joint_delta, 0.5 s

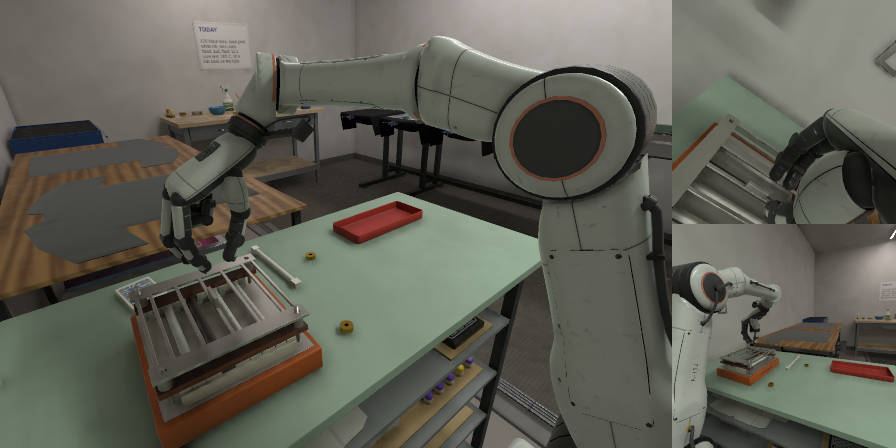R joints -9 13 78 9 98 -112, 571 227 189, 1 4 -100, 4 100 4, 22, tips 21 45 177, 34 88 178, 9 88 177, -14 57 94, -30 56 85. Torso joints 351. Base. Camera 57 355 468, 73 -53 -42, -60 -80 -2

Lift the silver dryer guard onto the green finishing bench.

R482491549534456494501t500500499i500500500m500500500l500500500 B500500500
